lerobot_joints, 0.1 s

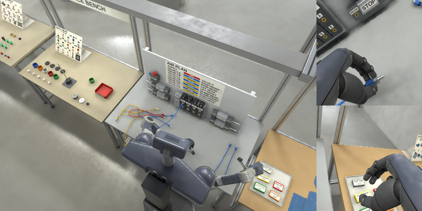R joints 29 23 26 120 17 -96 -7, 408 -453 1101, 32 8 -94, 77 -60 21, 27, tips 15 26 125, 23 68 125, 6 68 125, -10 40 66, -21 39 60. L joints 30 56 -118 112 8 -79 103, 377 9 917, 2 -14 -99, -100 2 -3, 9, tips 15 -35 124, 24 -59 125, 7 -59 125, -10 -43 56, -22 -42 51. Torso joints 690. Base. Camera -348 -264 2748, 43 33 -84, 54 -84 -6
{"right_j1.pos": 28.5, "right_j2.pos": 22.7, "right_j3.pos": 26.2, "right_j4.pos": 120.4, "right_j5.pos": 16.7, "right_j6.pos": -96.1, "right_j7.pos": -6.9, "right_grip.pos": 28, "right_thumb_x.pos": 15.0, "right_thumb_y.pos": 25.8, "right_thumb_z.pos": 124.6, "right_index_x.pos": 23.4, "right_index_y.pos": 67.7, "right_index_z.pos": 125.2, "right_middle_x.pos": 6.5, "right_middle_y.pos": 68.2, "right_middle_z.pos": 125.3, "right_ring_x.pos": -9.8, "right_ring_y.pos": 40.0, "right_ring_z.pos": 65.9, "right_little_x.pos": -21.4, "right_little_y.pos": 38.7, "right_little_z.pos": 59.7, "left_j1.pos": 29.9, "left_j2.pos": 55.9, "left_j3.pos": -117.9, "left_j4.pos": 111.6, "left_j5.pos": 7.9, "left_j6.pos": -78.7, "left_j7.pos": 102.5, "left_grip.pos": 10, "left_thumb_x.pos": 15.3, "left_thumb_y.pos": -34.9, "left_thumb_z.pos": 123.7, "left_index_x.pos": 24.0, "left_index_y.pos": -59.0, "left_index_z.pos": 124.8, "left_middle_x.pos": 7.1, "left_middle_y.pos": -59.0, "left_middle_z.pos": 124.6, "left_ring_x.pos": -10.0, "left_ring_y.pos": -43.3, "left_ring_z.pos": 55.6, "left_little_x.pos": -22.1, "left_little_y.pos": -42.1, "left_little_z.pos": 51.1, "t1.pos": 690.2, "forward.pos": 0.0, "left.pos": 0.0, "turn_left.pos": 0.0}

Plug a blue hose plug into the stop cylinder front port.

{"right_j1.pos": 28.5, "right_j2.pos": 22.8, "right_j3.pos": 26.1, "right_j4.pos": 119.9, "right_j5.pos": 16.6, "right_j6.pos": -95.8, "right_j7.pos": -7.0, "right_grip.pos": 28, "right_thumb_x.pos": 14.9, "right_thumb_y.pos": 25.2, "right_thumb_z.pos": 124.5, "right_index_x.pos": 23.6, "right_index_y.pos": 68.2, "right_index_z.pos": 125.6, "right_middle_x.pos": 6.5, "right_middle_y.pos": 68.3, "right_middle_z.pos": 125.3, "right_ring_x.pos": -9.9, "right_ring_y.pos": 39.9, "right_ring_z.pos": 65.8, "right_little_x.pos": -21.2, "right_little_y.pos": 38.6, "right_little_z.pos": 59.7, "left_j1.pos": 29.6, "left_j2.pos": 55.9, "left_j3.pos": -117.5, "left_j4.pos": 111.3, "left_j5.pos": 8.2, "left_j6.pos": -78.6, "left_j7.pos": 102.3, "left_grip.pos": 0, "left_thumb_x.pos": 18.1, "left_thumb_y.pos": -57.1, "left_thumb_z.pos": 115.0, "left_index_x.pos": 21.8, "left_index_y.pos": -47.7, "left_index_z.pos": 120.7, "left_middle_x.pos": 5.8, "left_middle_y.pos": -47.2, "left_middle_z.pos": 118.8, "left_ring_x.pos": -10.2, "left_ring_y.pos": -43.6, "left_ring_z.pos": 55.3, "left_little_x.pos": -21.7, "left_little_y.pos": -42.1, "left_little_z.pos": 51.2, "t1.pos": 690.2, "forward.pos": 3.9, "left.pos": -4.5, "turn_left.pos": 0.0}
